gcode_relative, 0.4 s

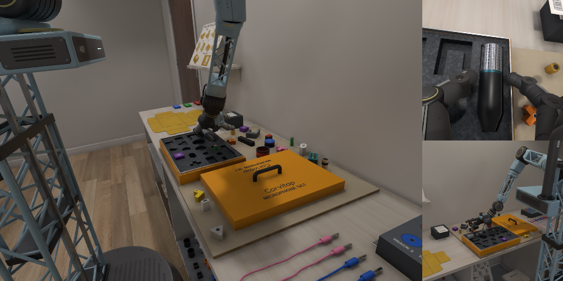R 544 332 834, -1 70 -72, 98 15 14, 45, tips 0 -35 176, 30 124 158, 0 33 178, -30 120 161. Base. Camera 353 -745 1242, 17 91 -39, 97 -22 -9

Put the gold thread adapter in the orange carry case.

G91 G1 X6.2 Y3.4 Z15.4 A-1.0 B0.0 C0.2 S44.2
M100 (thumb) 0.0 1.3 0.1
M100 (middle) 0.0 -1.3 0.1
